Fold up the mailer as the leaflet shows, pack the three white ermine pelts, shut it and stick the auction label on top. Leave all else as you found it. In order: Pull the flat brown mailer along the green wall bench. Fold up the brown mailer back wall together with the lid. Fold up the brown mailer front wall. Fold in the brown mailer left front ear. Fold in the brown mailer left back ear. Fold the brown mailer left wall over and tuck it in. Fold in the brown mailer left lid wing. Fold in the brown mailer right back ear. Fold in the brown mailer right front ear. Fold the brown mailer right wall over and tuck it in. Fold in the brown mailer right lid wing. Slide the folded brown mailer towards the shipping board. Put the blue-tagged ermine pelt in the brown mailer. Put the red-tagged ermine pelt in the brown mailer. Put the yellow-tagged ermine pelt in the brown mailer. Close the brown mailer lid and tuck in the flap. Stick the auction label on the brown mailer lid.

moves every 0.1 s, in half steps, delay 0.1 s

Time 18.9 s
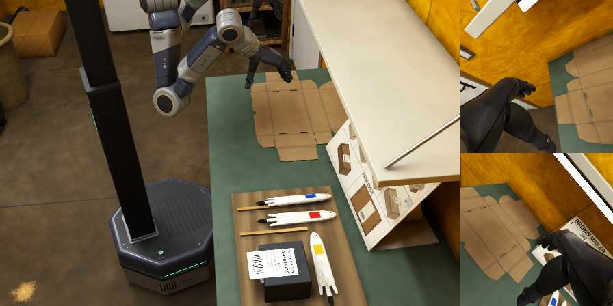C542 R514692539500600500593500537096t515488623i521606624m504606625r487607622l472604602e444701533 L519693637500600500407500463096t515512623i521394624m504394625r487393622l472396602e440694647

hold
hold
hold
hold
hold
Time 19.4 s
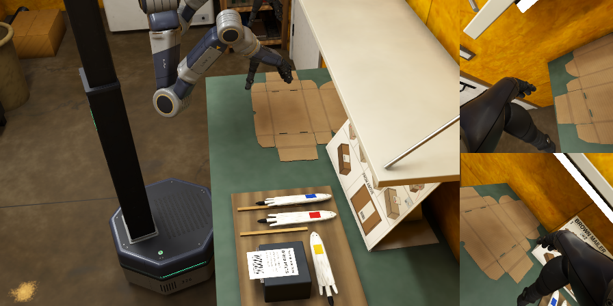C542 R514693540500600500593500537096t515488623i521606624m504606625r487607622l472604602e444701533 L520693638500600500407500463096t515512623i521394624m504394625r487393622l472396602e440694647

hold
R497502500 L497502500
R497512503e501512499 L497512503e500512500
R497522503e501526496 L497524503e503526500
R497532503e503536494 L497534503e503536500
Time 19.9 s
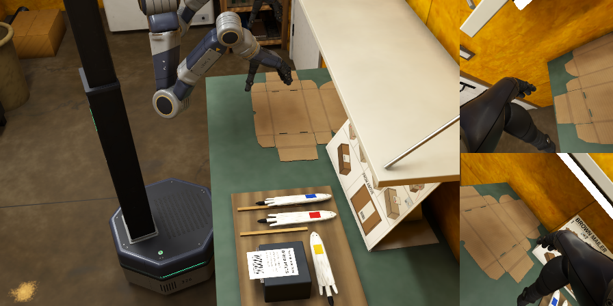C542 R514696540500600500593500537096t515488623i521606624m504606625r487607622l472604602e444704533 L519696637500600500407500463096t515512623i521394624m504394625r487393622l472396602e440697647

R499542501e500542503 L499542501e500540500
R497552500e494546514 L497552500e493544501
R497548500e496544510 L497546500e496542501
R496542501e499542504 L497542503e499542501
R496540501e501542501 L497542503e500542500
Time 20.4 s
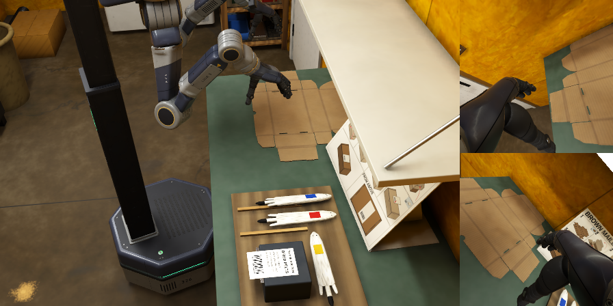C542 R514710539500600500593500537096t515488623i521606624m504606625r487607622l472604602e443715535 L520710638500600500407500463096t515512623i521394624m504394625r487393622l472396602e439708647

R499540501e501542499 L496542501e500542500
R499540501e500540497 L497540500e500540500
R497536500e501538496 L497536500e503538500
R496536501e503538497 L497536500e503538500
R497536503e503540497 L497538503e501540499
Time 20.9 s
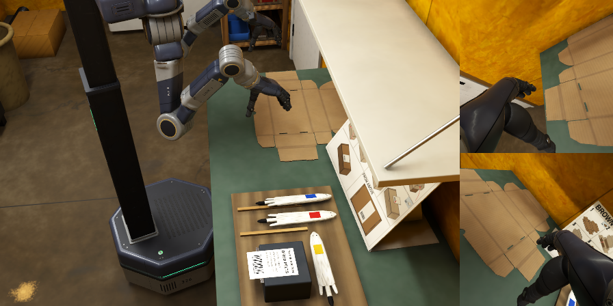C542 R514720539500600500593500537096t515488623i521606624m504606625r487607622l472604602e443727535 L520720637500600500407500463096t515512623i521394624m504394625r487393622l472396602e439720647

R497540503e501540499 L497540503e500540500
R497540500e500540500 L497540500e500540500
R497538500e501540499 L497538500e501540501
R497538500e501540496 L497538500e503540500
R499536501e502540493 L497536503e503540500
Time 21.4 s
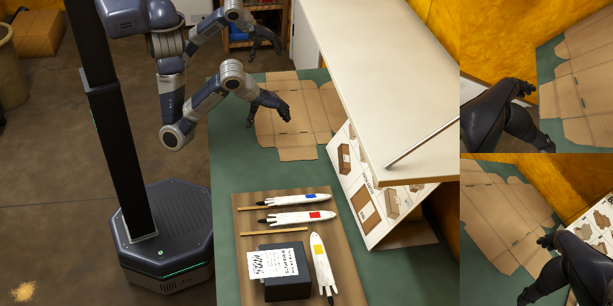C542 R514731539500600500593500537096t515488623i521606624m504606625r487607622l472604602e443738535 L520731637500600500407500463096t515512623i521394624m504394625r487393622l472396602e439731647

R497530503e506536486 L497530503e507536499
R496518501e507526485 L499518501e507526499
R497506500e504512490
Re501502499 L497500500
hold
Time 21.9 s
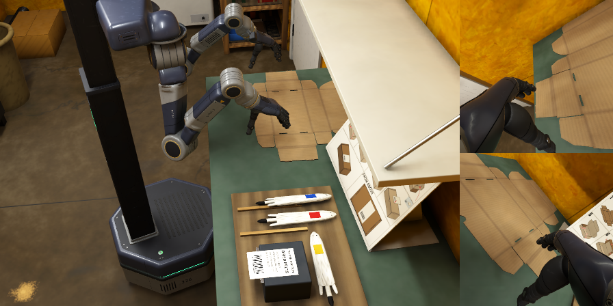C542 R514736539500600500593500537096t515488623i521606624m504606625r487607622l472604602e444744532 L520736637500600500407500463096t515512623i521394624m504394625r487393622l472396602e440737647

hold
hold
R510500499499498501500t500503501i500499500m500499500r500497500l500498501 L508500506500508500500t500497501i500502501m500501500r500503500l500502501
R523502495t500511503i500494502m500497501r500495500l500496502 L518500507500514503500t500489503i500506502m500503501r500506500l500504502
R527502493499496501500t500505501i500495501m500495500l500497502 L522502509500516503500t500496501i500504501m500505500r500505500l500503502
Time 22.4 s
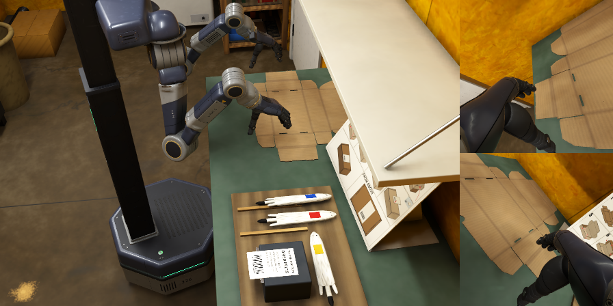C542 R517736539499600499593501538096t515491624i521604625m504605625r488604622l472602603e446743530 L522736638499600500405499468096t515509624i521397625m504395625r488396622l472398603e442736647

R527502493500496503500t500504501i500494501r500495500 L520502509500518503500t500495501i500504501m500502500r500505500l500503502
R526500495499498501500t500500499i500498500m500496499 L520502509499518501500t500487502i500508502m500504500
R526500495499498501500t500503500i500502499m500495500r500495500l500498501 L520502509499516501500t500497500i500499499m500504500r500505500
R526502495499496501500i500504498m500495500l500497502 L520502509500516503500t500500499i500496498l500503502
R526502495499496501500t500504500i500500498m500495500r500495500 L520500509501518501500t500504498i500499498m500504500r500505500l500504502
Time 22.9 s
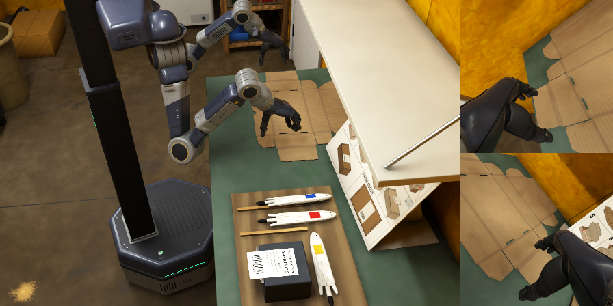C542 R525737537496600498591504541084t515497625i521595627m504598625r488597622l472599605e451740523 L528737640496600500401496484082t515500626i521405627m504401626r488403622l472401605e446734649

R526502495499496501500i500497498m500495500r500496500l500497501 L520502509501518501500t500500499i500502498m500504500
R524500493499498501500t500503500i500508498m500495500r500495500l500495502 L521500510499516501500t500497499i500504498m500504499r500505500
R527500493499498501500t500503499m500495500r500496500l500496502 L520500509499516501500t500496500i500500499m500504500l501504501
R527502493499496501500t500503500m500495500r500495500l500496501 L520502509500518503500t500495500i500504500m500505500r500505500l501504502
R526502495499496501500t500503500m500496500r500496500 L521502507500518503500t500495500i500505500m500505500r500504500
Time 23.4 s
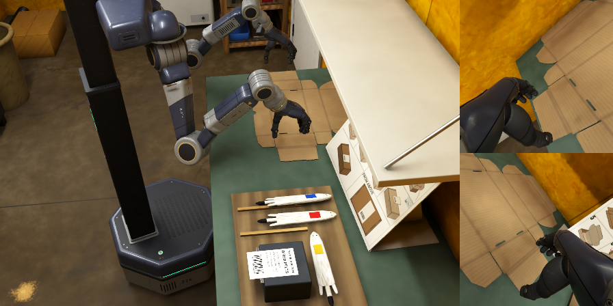C542 R533738535494600497590507544079t515502624i521603625m504590625r488590622l472591609e457736518 L534738642493600502400493501075t515497624i521408626m504407625r488410622l473408608e450730652

R526500495499496501500t500505500m500495500r500495500l500496501 L521500507500516503500t500495500i500504500m500505500r500505500l500505501
R526500495t500504500m500496500r500496500 L520500509500516500500t500495500i500504500m500505500r500504500l500505501
R526500495499498501500t500504500m500495500r500495500l500495500 L520500509500516500500t500495500i500505500m500505500r500505500l500506501
R524502493499496501500t500504500m500496500r500496500 L520502509500518503500t500495500m500505500r500504500
R526502495499496501500m500495500r500495500l500496500 L520502509500518503500t500496500i500505500m500505500r500505500l500505500
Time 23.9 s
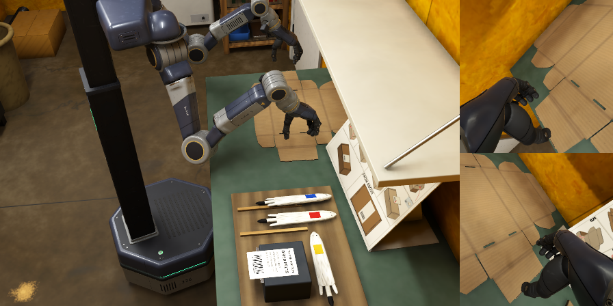C542 R541738533492600495588509547069t515509625i521603625m504583625r488583622l473584609e463732514 L541738645491600503402490519058t515489624i521417625m504416625r488417622l473415610e455726654

R526500495499498501500t500504500m500496500l500497500 L520502509500516503500t500496500i500505500m500505500r500504500
R526500495499498501500t500504500m500495500r500495500l500495500e521480485 L521500507500516503500t500496500i500505500m500505500r500505500l500503500
R527500493499496501500t500504500m500496500 L521500507499518501500t500496500i500505500m500505500r500504500l500503500
R526502492499496501500t500507500m500495500r500495500l500495500 L520502509500518500500t500496500i500505500m500505500r500505500l500504500
R526502495500496503500t500503500i500498501m500499500r500508500l500508500 L520504509501516501500t500496500i500505500m500505500r500504500l500504500
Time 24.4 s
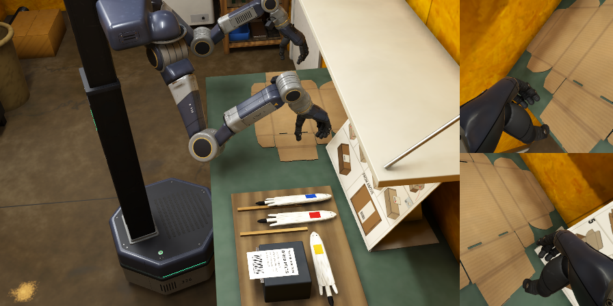C542 R548739531490599494586512549061t515514625i521603625m504576625r488577622l472578609e469727511 L547739647489599505407488534046t515484624i521424626m504423625r488423622l473421609e460720656

R526504495t501512498i500492502m500497499r500508500l500508500 L521506507500516503500t500496500i500505500m500505500r500505500l500504500
R528510495499498501500t500503500i500494500m500495500r500495500l500496500 L522510509499516501500t500496500i500504500m500505500r500504500l500504500
R528518495499498501500t500503500i500490499r500488500l500489500 L522518509499516501500t500496500i500503500r500503500l500504500
R523536498t499501501i500493499l500489500 L520534506500512500500t500496500
R516548499499498499500i500491499l500496500 L514546503500506500500t500493499i500505499m500502499
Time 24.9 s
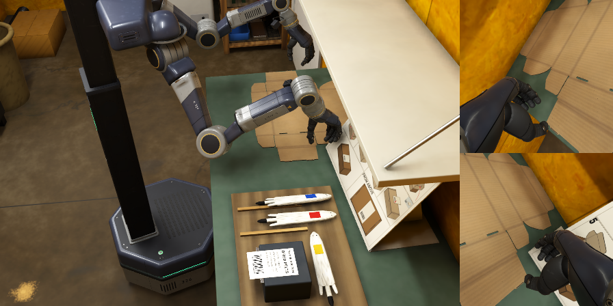C542 R556744530488599493585514551045t515521624i521591625m504571625r488572622l472574609e474725511 L554744649488599506413486547034t515478624i521429625m504429625r488429622l473427609e465713658

R508532500i500488500l500498500 L504532501t500498500i500501500m500501500
Rt500502500i500488500 L500508500t500494499i500503499m500502500
R496500501i500488500 Lt500502500i500498500m500500501
Rt500503499i500498500m500499500
Rt501512497i500497499m500497499
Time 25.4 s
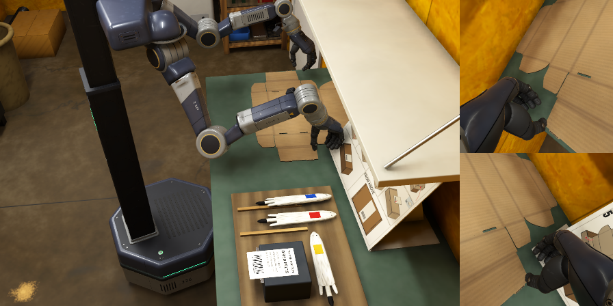C542 R557749529488599493585514552034t515524624i521575625m504570625r488570622l472572609e473726512 L555749648487599506413486548029t515475624i521431625m504431626r488429622l473427609e465713658

Rt502520495i500494499m500494499
R499496501t502519495i500491499m500495499 L496498501
R497494503t501510497m500497499 L494498503
Rt498483504i500499501m500505501
hold
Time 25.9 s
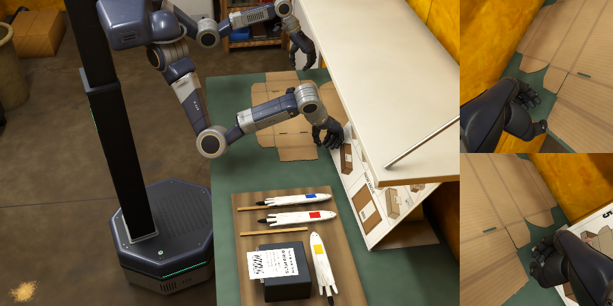C542 R557748530488599493585514552011t517540620i521568625m504566624r488570622l472572609e473726512 L554748649488599506413486547031t515476624i521430625m504430626r488429622l473427609e465714658

hold
hold
R497500500 L497500500
R497506500 L497506500
R496510499 L497510500
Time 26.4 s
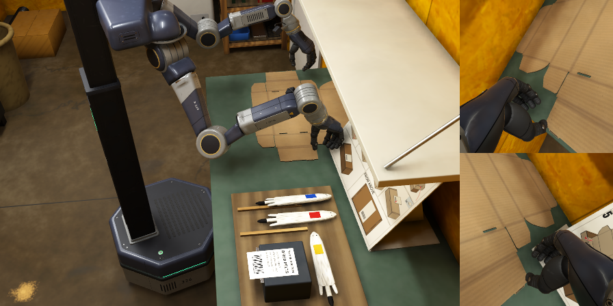C542 R557749530488599493584514552031t515524624i521570625m504570625r488570622l472572609e473726512 L554749649487599506413486547031t515476624i521430625m504430626r488429622l473427609e465714658

R494510500 L496510501
R497510500 L496510501
R499510501 L497510500
R497512500 L497510500
R497512500r499502500 L497510500
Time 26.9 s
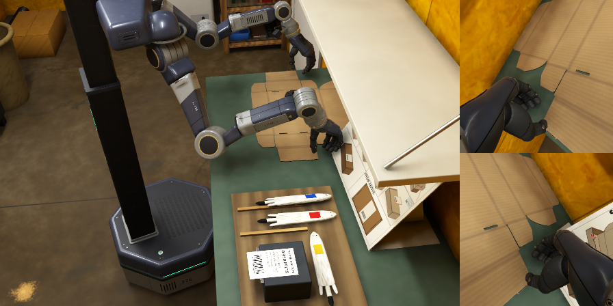C542 R557752529489599493585513552031t515524624i521570625m504570625r488569622l472572609e471728513 L554752649487599506413486547031t515476624i521430625m504430626r488429622l473427609e464715658

R497510500 L497510500
R497510500 L496508499
R497510500 L496510499
R497510500r500503500 L497510500
R499498501 L497498500
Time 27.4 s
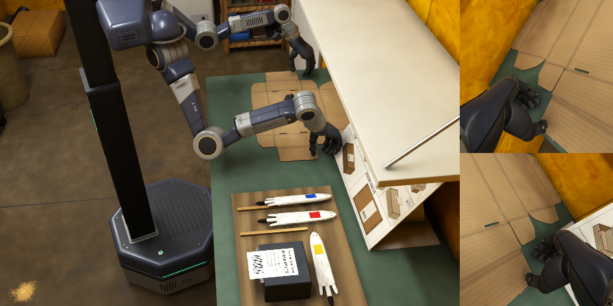C542 R557754529489599493585513552031t515524624i521569625m504570625r487570621l472572609e470729514 L554754648488599506413487547031t515476624i521431625m504431625r488429622l473427609e464716657

Rr500503501 Lm500499500
Ri501501500 L499498501
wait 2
Rr500501500
hold
R497500500i499500500 L499500501
R497502500r499500500 L499502501
Rr499500500
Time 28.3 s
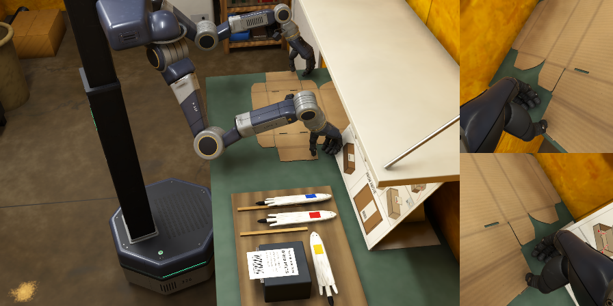C542 R557754529489599493585513552032t515524624i521570625m504570625r487571622l472572609e471728514 L554754648488599506413486547031t515477624i521430625m504430625r488429622l473427609e464715657

Rr500499500
Li501500501
hold
Li501499501 B499500500
R497502500 B491503500
B477509499
Ri501499500 Li500499500 B463514498
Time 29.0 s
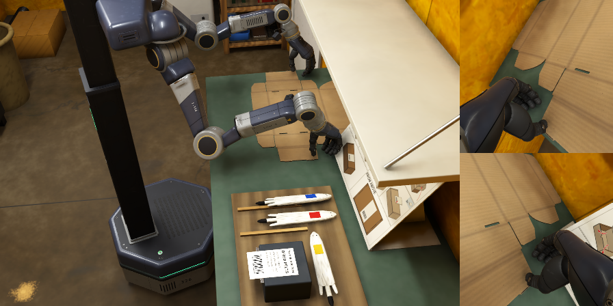C542 R556754529489599493585513552032t515524624i520571625m504570625r487571622l472572609e466728513 L553754648488599506413487547031t515477624i521430626m504430625r488429622l473427609e459715657

B453517498
B449518498
Ri500498500 B452517498
Li500501500 B460514498
B473510499
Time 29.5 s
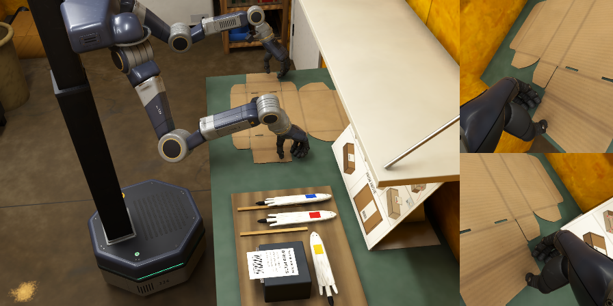C542 R524754527489599493585513551031t515524624i521570625m504570625r487571622l472572609e438729512 L522754646488599506413487548032t515477624i521429626m504430625r488429622l473427609e433715656

B488505500
hold
Li499501500
Ri500502501
hold
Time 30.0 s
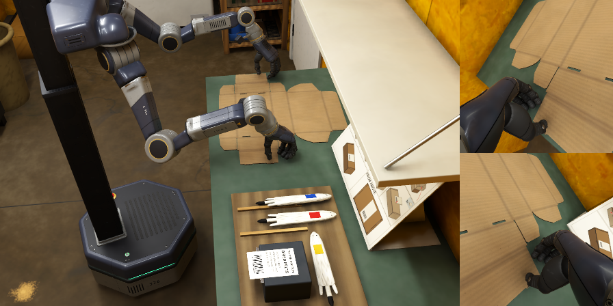C542 R522755527488599493585514551028t515524624i521566624m504569625r487571622l472572609e435728512 L520755646488599506414486548029t515477624i521433625m504431625r488429622l473427609e430715656

Ri500505502 Li500496500
Ri500505501 L496502501
Ri500505501
Li501497501
Ri500506501
R497498500 L496500501m499499500
R484498501i500507500 L482500501
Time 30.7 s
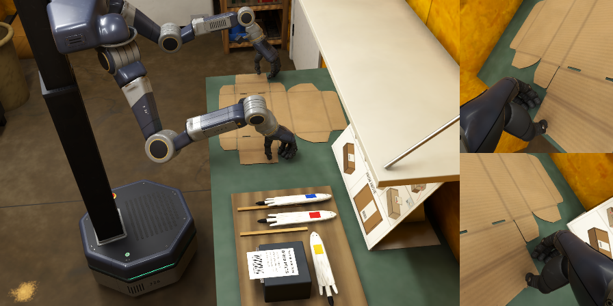C542 R521754527488599493585514551031t515524624i521569626m504570625r487571622l472572609e435728512 L520754646488599506413486548031t515477624i521430625m504430625r488429622l473427609e429715656

R467500504 L462500501
R455502505500498500500i501503500 L449502502500498500500
R452502505i501500500 L445502503m501500500
R453502503499498501500i501499500 L448504503i500501500
R455504502i500497500 L449504502500498503500
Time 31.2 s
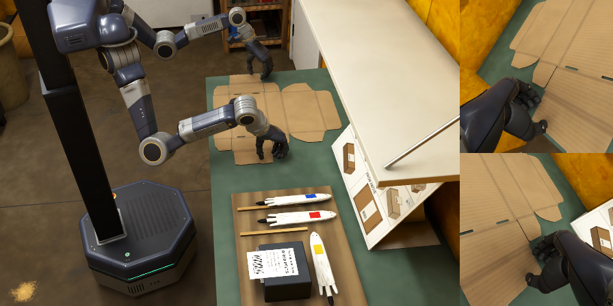C542 R512754527489599493585513552034t515524624i521575626m504570625r487571622l472572609e427733515 L509754646489599506413487547033t515477624i521428626m504430625r488429622l473427609e420726656

R455504502500498503500i500497500 L449504502i500502500
R453504503i500496500 L448504503501498501500
R453504503499498501500i500496500 L446504505i500503500
R453504503499498501500 L448504503
R455504502500498503500i500497500 L448504503
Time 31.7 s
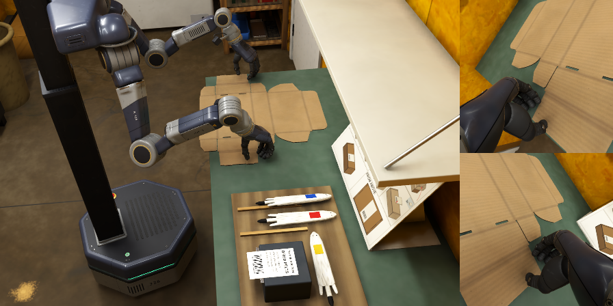C542 R501754528490599493584513553032t515524624i521571625m504570625r487571622l472572609e419738520 L497754647489599506412487546032t515477624i521429626m504429625r488429622l473427609e411734656

R456506501500498503500 L448506503500498503500
R460506502e474510514 L452506502
R463506502e479508512 L458506502
R469506499e484508515 L463506502i500502499
R475504500 L470506501
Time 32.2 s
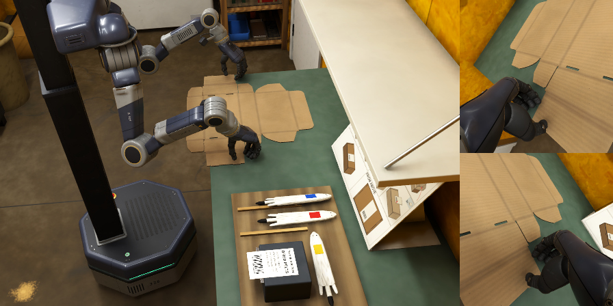C542 R491754528490599493584512554031t515524624i521569625m504570625r487571622l472572609e413741524 L485754647489599506412488545032t515477624i521430626m504429625r488429622l473427609e402739655

R482504498i501499500 L480504500
L490504501
hold
R496504501499498501500 Li500500501
Li500499501m499500501
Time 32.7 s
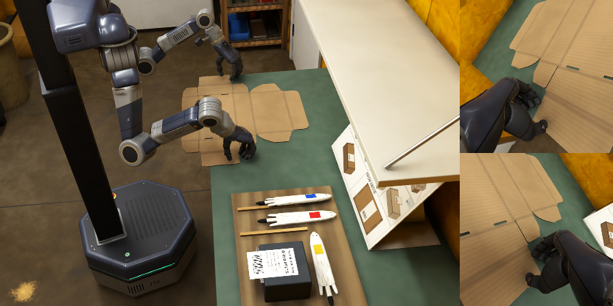C542 R489754528489599493583513554031t515524624i521569625m504570625r487571622l472572609e412742525 L482755647488599506412487545031t515477624i521432625m504430625r488429622l473427609e401739655

R496502501 L496500501t500499501m499501501r500501500l500501500
R507472507 L492476497497496500500t500497500i500501500m500501500
R522432517t500498500i500502500m500502500r500502500l500502500 L487444493490490498500t500492499i500504499m500502499r500501500l500501500
R538416533499504501500i499503500 L478446485482484495500t500499500i500501500m500501500
R546426550500508500500i499503500r500502500l500502500 L464474480475480497500m500501500r500501500l500501500
